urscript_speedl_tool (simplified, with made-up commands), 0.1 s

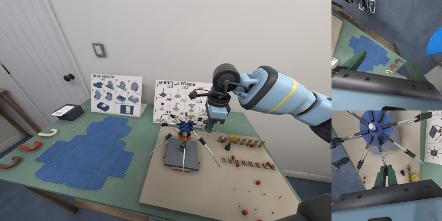R 174 321 323, -1 100 0, 17 1 98, 8. L -513 67 79, 0 100 0, -98 0 -21, 110. Base. Head -12 36. Camera 1359, 0 59 81, 100 0 0

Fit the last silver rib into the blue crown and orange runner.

right: speedl(in_tool([0.005, 0.002, 0.034, 0.00, 0.00, 0.00]), a=5)
right: rq_move(255)
left: speedl(in_tool([0.000, 0.000, 0.000, 0.00, 0.00, 0.00]), a=5)
left: rq_move(0)
set_base([0.000, 0.000, 0.00])
set_head([0.00, 0.00])
